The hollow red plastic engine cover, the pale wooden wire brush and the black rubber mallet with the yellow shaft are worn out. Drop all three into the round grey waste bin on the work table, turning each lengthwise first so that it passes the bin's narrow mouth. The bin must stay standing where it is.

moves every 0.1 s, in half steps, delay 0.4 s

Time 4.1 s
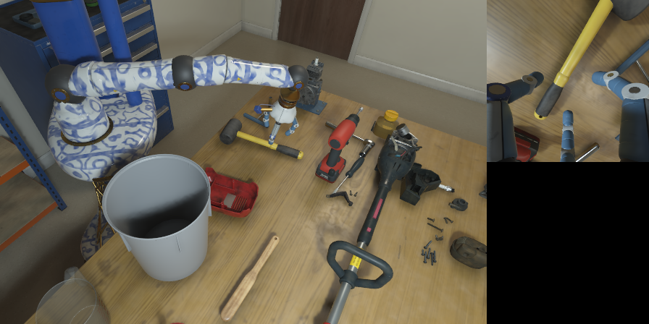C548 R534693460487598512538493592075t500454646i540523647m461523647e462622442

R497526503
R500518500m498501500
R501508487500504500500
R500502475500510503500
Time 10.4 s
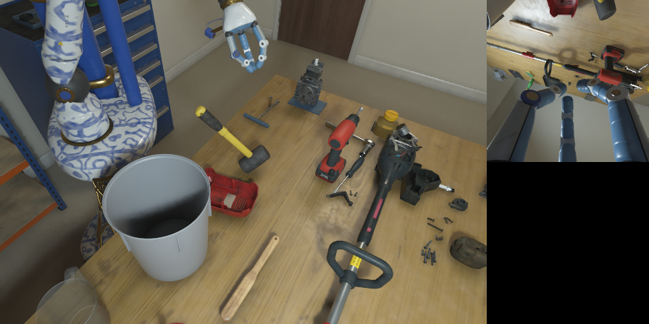C548 R508607429537580453580499560015t500491648i520512647m487506645e406553446

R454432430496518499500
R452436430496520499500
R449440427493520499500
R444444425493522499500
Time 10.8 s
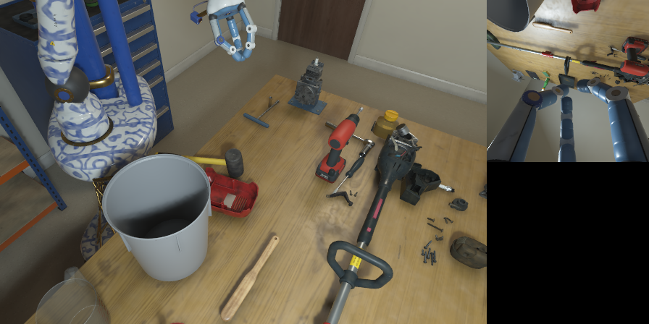C548 R500591414532578447586499551015t500493647i520512647m485506646e399551442

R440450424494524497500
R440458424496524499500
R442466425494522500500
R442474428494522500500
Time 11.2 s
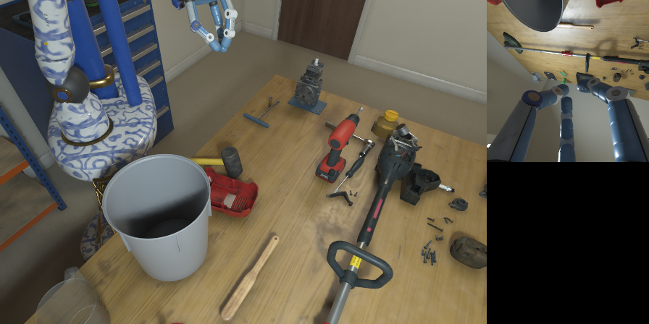C548 R489577398525576440592500539015t500493647i520512647m485506646e394549440

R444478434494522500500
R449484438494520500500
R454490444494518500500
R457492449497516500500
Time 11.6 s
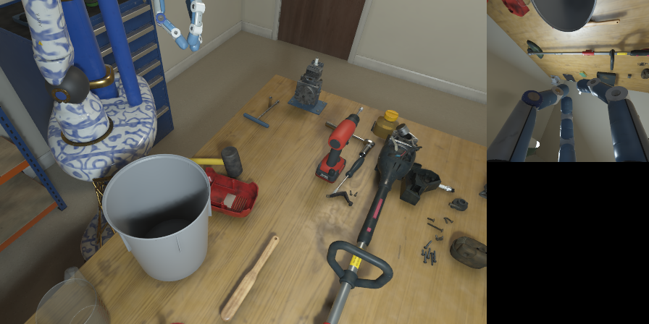C548 R475569382516574434597500523015t500493647i520512647m485506646e390549438

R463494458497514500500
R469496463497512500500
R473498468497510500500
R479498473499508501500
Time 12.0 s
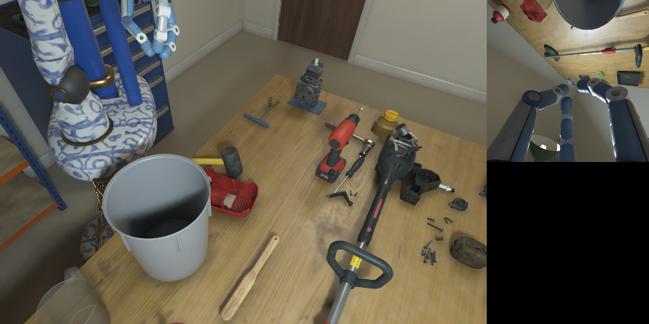C548 R464565369506571430600500509015t500493647i520512647m485506646e388548437

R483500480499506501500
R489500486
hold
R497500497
